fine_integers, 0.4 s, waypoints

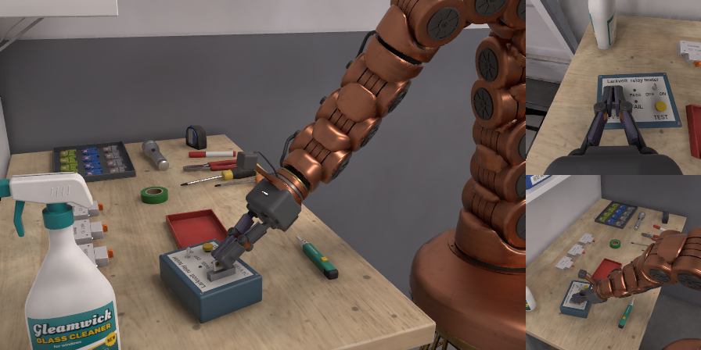R 442 372 85, 43 68 -60, 84 -54 0, 4. Camera 118 972 472, 38 -86 -35, -91 -41 1
44204,37220,8454,-21711,-11939,-10888,385

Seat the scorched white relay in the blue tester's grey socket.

44156,37150,8239,-21718,-11952,-10879,0
